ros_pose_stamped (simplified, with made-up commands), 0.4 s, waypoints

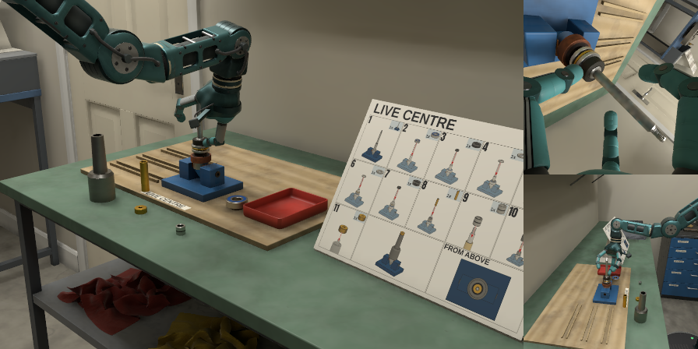R 630 26 166, 29 73 -62, 22 57 79, 72, tips 0 -44 153, 38 22 152, -39 22 153. Camera -484 -966 552, 76 56 -32, 59 -80 -1
pose: {position: {x: 0.6304, y: 0.0258, z: 0.1659}, orientation: {x: 0.165, y: 0.883, z: 0.431, w: 0.081}}
gripper: {position: 0.0720}
thumb: {thumb_x: 0.0000, thumb_y: -0.0440, thumb_z: 0.1527}
index: {index_x: 0.0381, index_y: 0.0220, index_z: 0.1522}
middle: {middle_x: -0.0388, middle_y: 0.0224, middle_z: 0.1526}

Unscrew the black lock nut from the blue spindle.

pose: {position: {x: 0.6226, y: 0.0636, z: 0.1663}, orientation: {x: 0.165, y: 0.884, z: 0.431, w: 0.081}}
gripper: {position: 0.0724}
thumb: {thumb_x: 0.0000, thumb_y: -0.0437, thumb_z: 0.1526}
index: {index_x: 0.0386, index_y: 0.0219, index_z: 0.1523}
middle: {middle_x: -0.0386, middle_y: 0.0227, middle_z: 0.1526}
